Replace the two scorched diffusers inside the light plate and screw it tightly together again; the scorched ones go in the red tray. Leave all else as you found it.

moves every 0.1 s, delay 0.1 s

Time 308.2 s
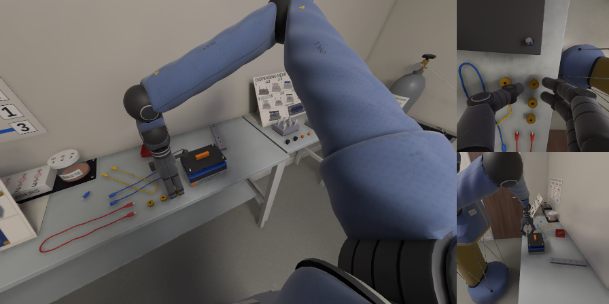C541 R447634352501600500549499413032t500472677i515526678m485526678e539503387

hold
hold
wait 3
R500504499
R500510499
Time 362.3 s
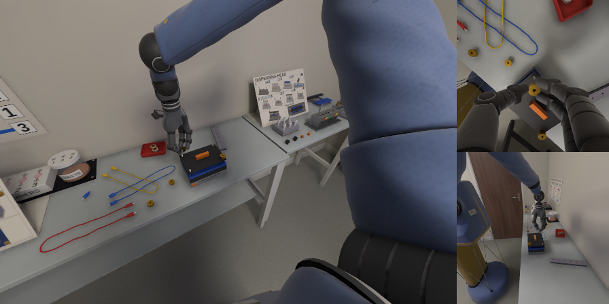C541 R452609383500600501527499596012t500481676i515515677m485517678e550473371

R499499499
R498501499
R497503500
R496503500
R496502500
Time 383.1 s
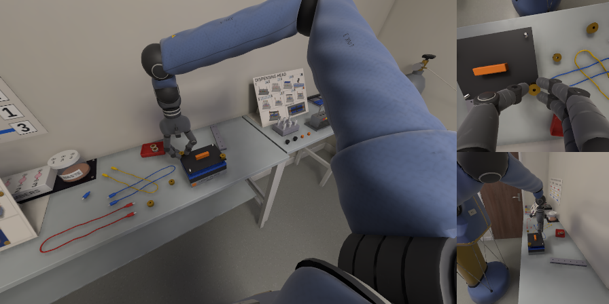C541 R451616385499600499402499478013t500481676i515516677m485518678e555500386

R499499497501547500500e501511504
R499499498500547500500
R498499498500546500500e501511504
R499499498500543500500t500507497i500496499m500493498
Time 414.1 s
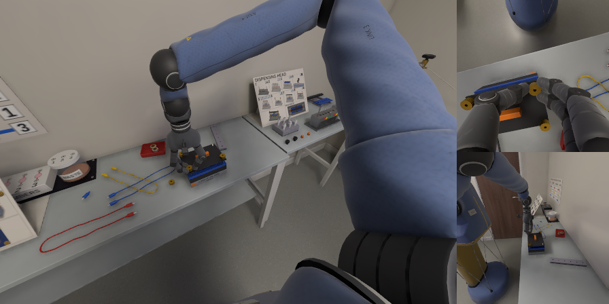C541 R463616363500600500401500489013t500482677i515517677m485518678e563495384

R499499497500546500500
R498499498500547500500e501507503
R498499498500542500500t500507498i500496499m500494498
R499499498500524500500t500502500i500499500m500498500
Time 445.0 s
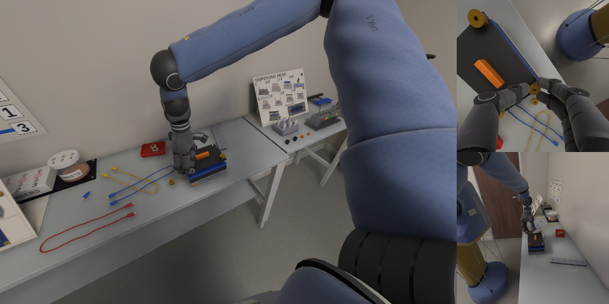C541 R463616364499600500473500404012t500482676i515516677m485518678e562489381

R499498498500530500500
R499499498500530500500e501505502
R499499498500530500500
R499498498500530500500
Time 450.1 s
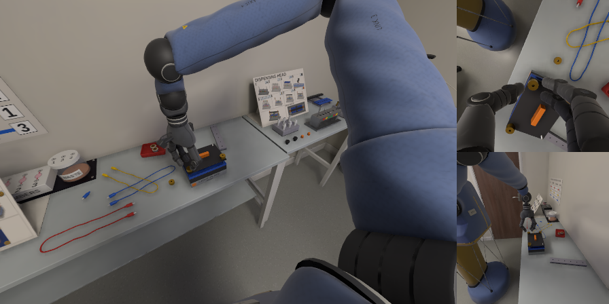C541 R462610362500600500418500558032t500472676i515527678m485526678e563489381

R485494502499467500500e488495498
R482496502500466500500e483495498
R480498501501466500500e482496498
R480498501500467500500e482496498
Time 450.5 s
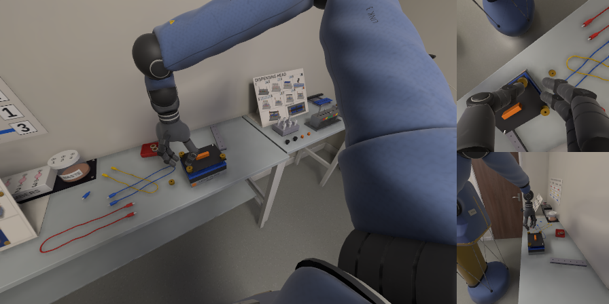C541 R455608363500600500400500510032t500472676i515527678m485526678e557485379

R481498501500467500500e483496498
R482499501500467500500e485503502
R483500501500467500500e486506503
R483500502501467501500e486502500
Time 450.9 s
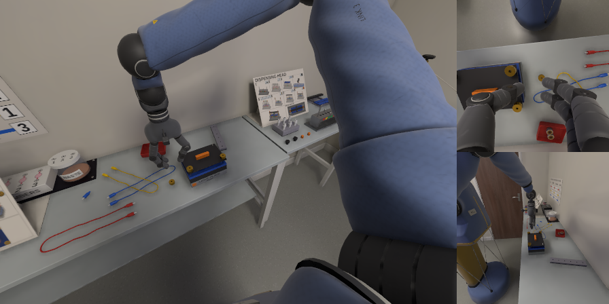C541 R448608364500600500406500465032t500472676i515527678m485526678e549483378

R484502501501467501500e486498498
R487504500500467500500e486498498
R490507500500467500500e488500499
R492510500501467500500e490501499
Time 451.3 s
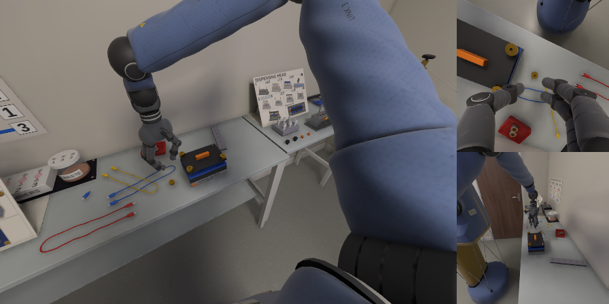C541 R441610365500600500440500420032t500472676i515527678m485526678e542482377

R495512499501466500500e492502500
R497514499500466500500e493503501
R499516499500467500500e494503502
R499517498500467501500e494504502
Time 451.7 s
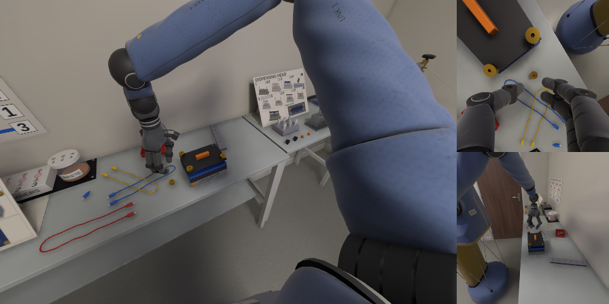C541 R439616366500600500489500401032t500472676i515527678m485526678e537482377

R500517498500467501500e495505502
R500518499500468500500e491505501
R500520498500473500500
R500522498500479500500
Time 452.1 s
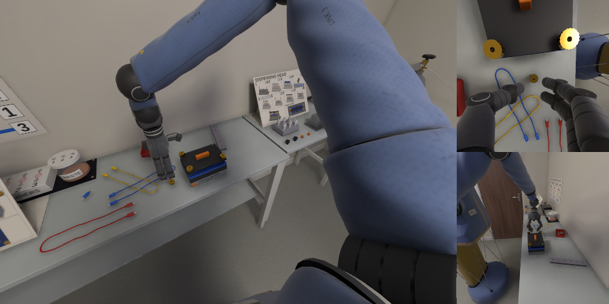C541 R439625366500600500537500407032t500472676i515527678m485526678e533483377

R499521499501489500500
R500517499501497500500
R500510499
hold
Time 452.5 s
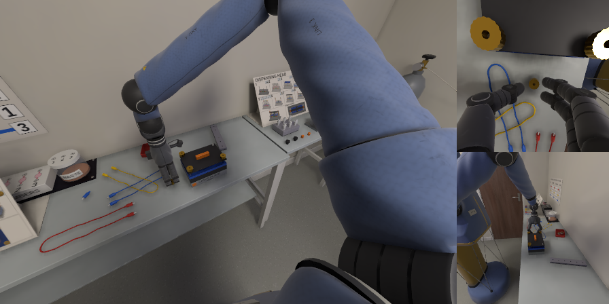C541 R439634366500600500550500414032t500472676i515527678m485526678e530488378

hold
hold
hold
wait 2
R500504498
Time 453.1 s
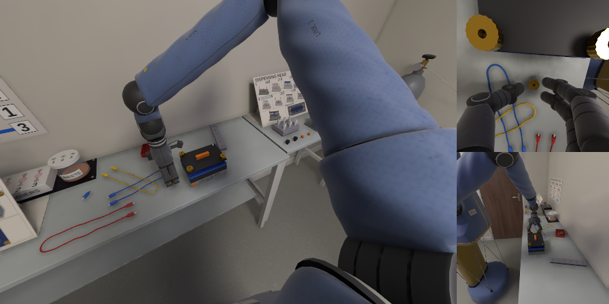C541 R439634366500600500550500414032t500472676i515527678m485526678e530488379

R500510498
R499513499
R499511499e496507503
R500506498
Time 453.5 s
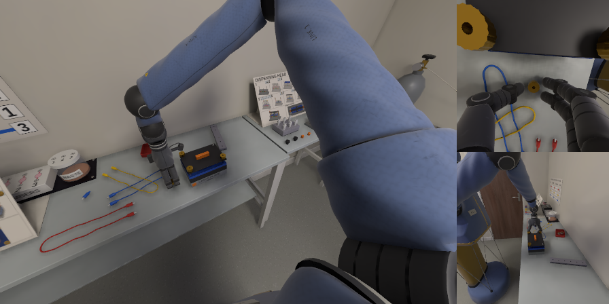C541 R439638366500600500550500414032t500472676i515527678m485526678e528491380

hold
hold
Rt500504500i500495500m500495500
hold
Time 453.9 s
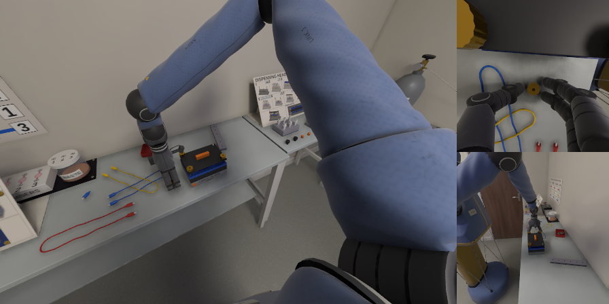C541 R439640365500600500550500413032t500472676i515527678m485526678e528492380

Rt500504500i500494500m500495500
R499499499t500504500i500494500m500494500
Rt500504500i500494500m500495500
Rt500504501i500494500m500494500
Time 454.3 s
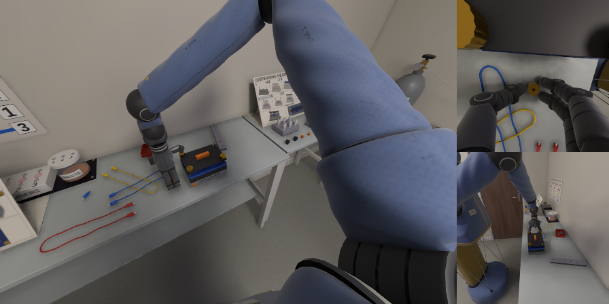C541 R439640366500600500550500413021t500477676i515520678m485521678e528492380

Rt500504501i500494500m500494500
Rt500501499i500499499m500499499
Rt500505497i500496498m500496498
Rt500510495i500493496m500492496
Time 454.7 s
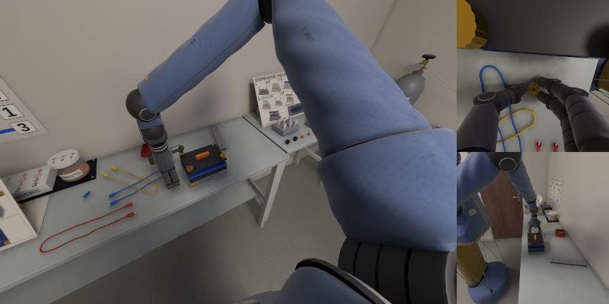C541 R439640366500600500550500414015t500479678i515516679m485517679e528492380

Rt500513495i500491496m500490496
hold
hold
hold
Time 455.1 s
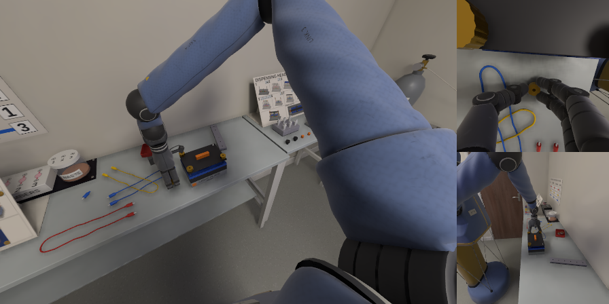C541 R439640366500600500550500413013t500481676i515515677m485517678e528492380

R500493499
R500486499
R499476498
R499467498500498500500
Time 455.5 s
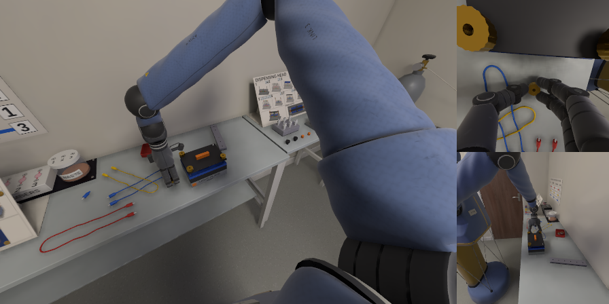C541 R439636366500600500550500413013t500481676i515515677m485517678e529490379

R499459499500487500500e511474487
R500456499500476500500e510468483
R501457500500470500500e510468481
R504461502500467499500
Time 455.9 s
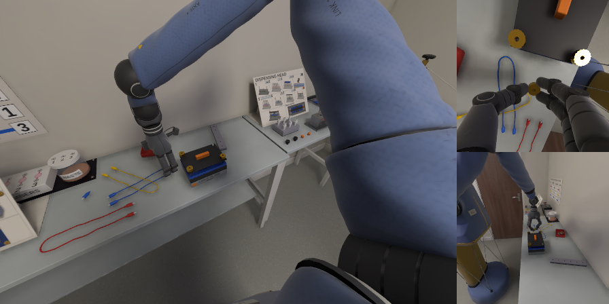C541 R439618366499600500570501429013t500481676i515515677m485517678e534478374

R511471509499466499500
R520481516499466500500
R528491522500467500500e530498501
R533497525500467499500e534509509
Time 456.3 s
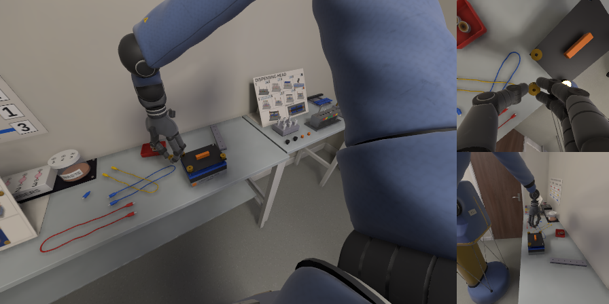C541 R446607371499600500596501474013t500481676i515515677m485517678e542468368

R533499525500466499500e538519515
R533499526500466500500e537516511
R534499525500466499500e536517510
R533499524501466499500e537522512
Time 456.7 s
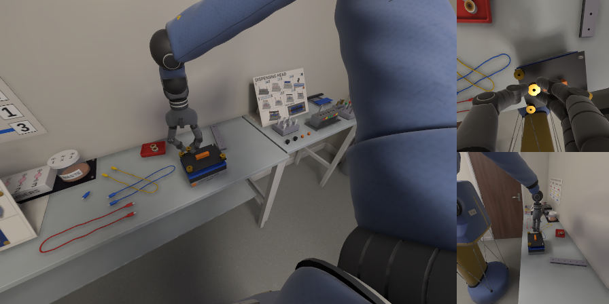C541 R461607383499600499597501525013t500481676i515515677m485517678e558473371

R533499525501466499500e536521509
R534499526500466499500e534519506
R533500525500469499500e533519505
R530501523501472499500
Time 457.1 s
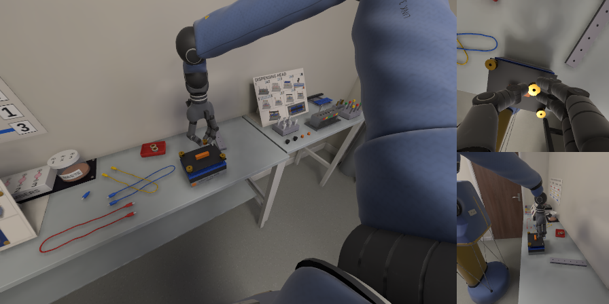C541 R476607395500600499571501570013t500481676i515515677m485517678e575481375

R519501514501478499500
R507501505500486500500
R501500501500493500500
R500499499501498499500
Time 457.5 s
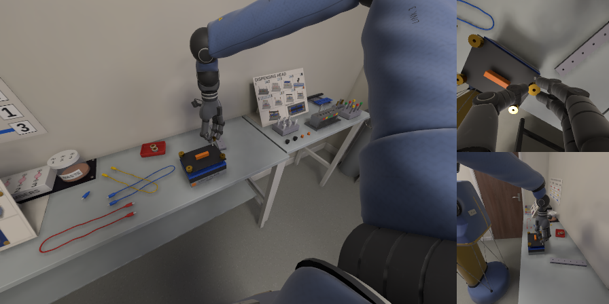C541 R483608401500600499549501587013t500481676i515515677m485517678e582484375

hold
hold
R500499499
hold
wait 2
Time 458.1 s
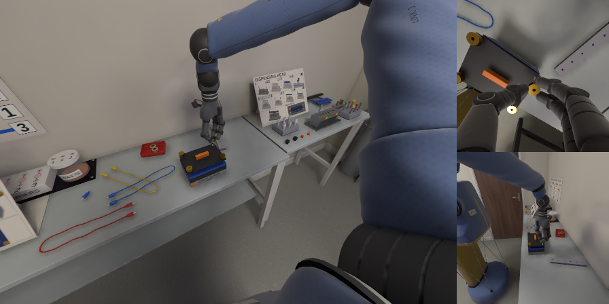C541 R483609401500600500548500588013t500481676i515515677m485517678e582484375

R499499499
R498501500
R497502500
R497503500
R497503501
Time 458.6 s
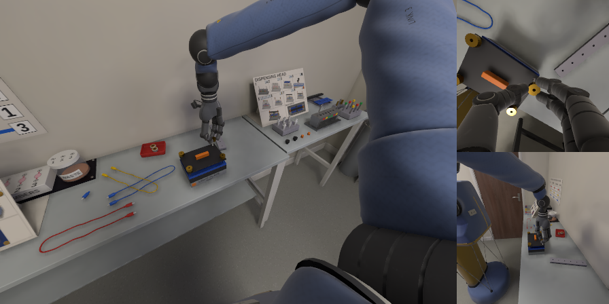C541 R483610402500600500548500588013t500481676i515515677m485517678e581484375

R497503501
R498502500
R498502500i500493498m500490496
R498503500
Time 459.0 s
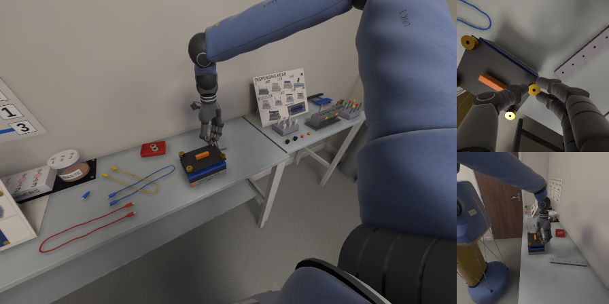C541 R482612402500600500548500588013t500481676i515515677m485517678e580485376

R498503499
R499503498
R500503498
R500502499
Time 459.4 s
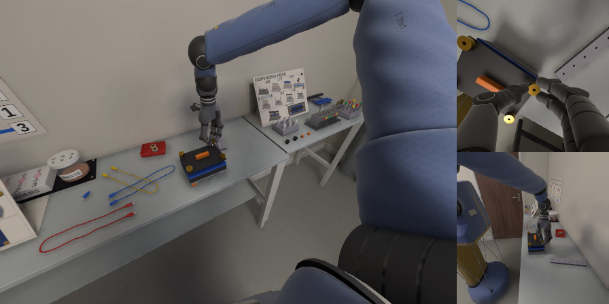C541 R481613403500600500548500588013t500481676i515515678m485517678e579486377

R499502499
R499503498
R500497499
hold
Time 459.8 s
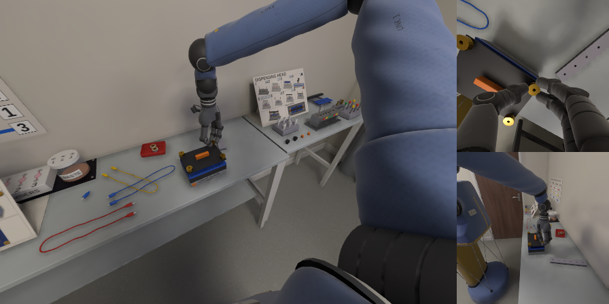C541 R481615403500600500548500588013t500480676i515515678m485516678e579487377

hold
hold
hold
hold
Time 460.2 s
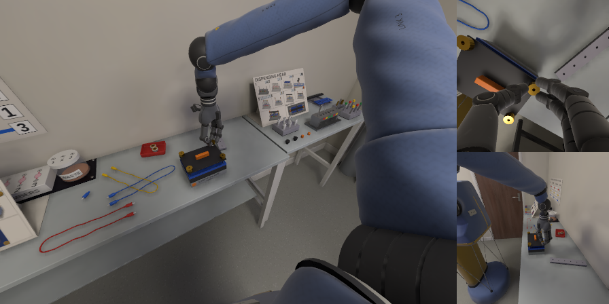C541 R482614403500600500548500588012t500480676i515514678m485516678e579487377

R500493498
R501487497
R504485495
R505487494
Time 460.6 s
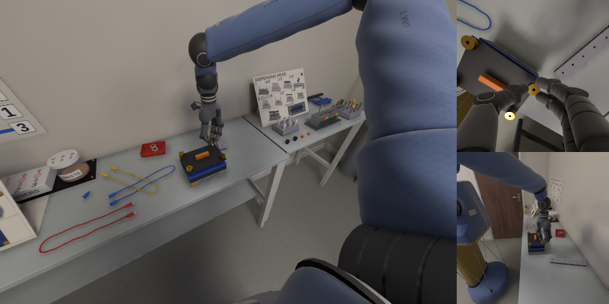C541 R482611402500600500548500588012t500480676i515514678m485516678e580486376

R503492496
hold
hold
hold
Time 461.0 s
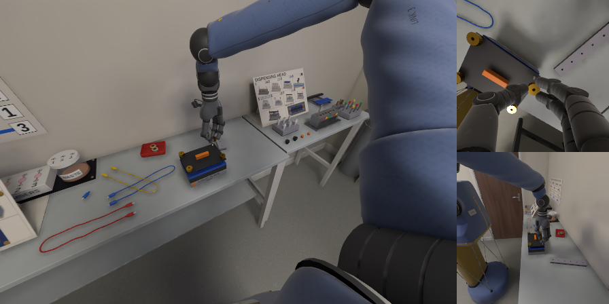C541 R483609401500600500548500588012t500480676i515514678m485516678e582484375

R500498499
hold
hold
hold
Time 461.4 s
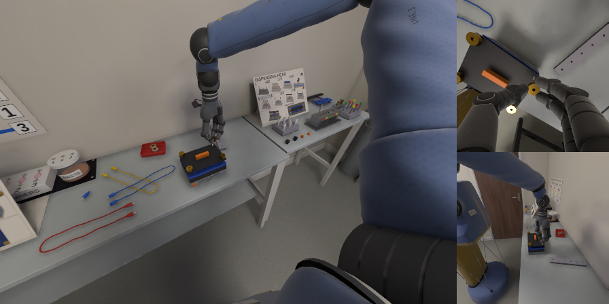C541 R484608401500600500548500588012t500480676i515514678m485516678e582484375

R499500499
R498501500
R497502500
R497503500
R497503500
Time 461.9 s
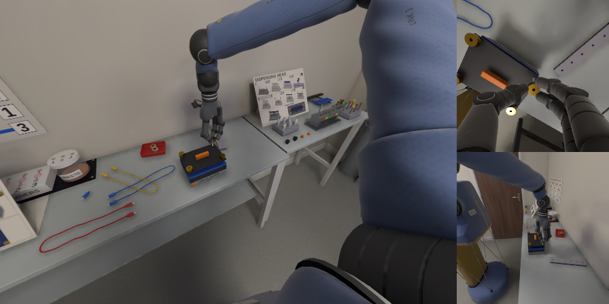C541 R483609402500600500548500588012t500480676i515514678m485516678e582485375

R498503500
R498502500
R498502500
R498503499
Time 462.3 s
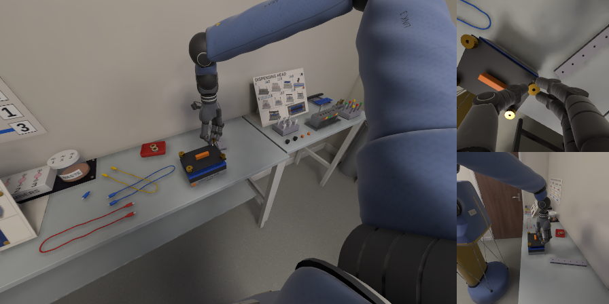C541 R482612402500600500548500588012t500480676i515514678m485516678e580486376

R499504498
R499503498
R500502499
R500502499
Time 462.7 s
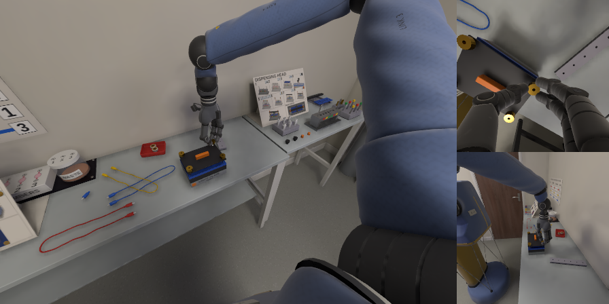C541 R482614403500600500548500588012t500480676i515514678m485516678e580487377

R500503498
R500503499
R500502499
R500498498
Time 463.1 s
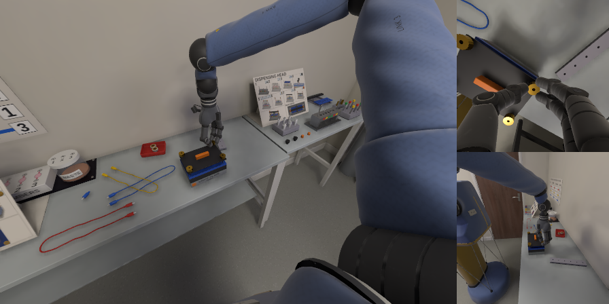C541 R482615403500600500548500588012t500480676i515514677m485516677e580488378

hold
R500498499
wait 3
R500499499500501500500t500512495i500495499m500492498
R499500499500505500500
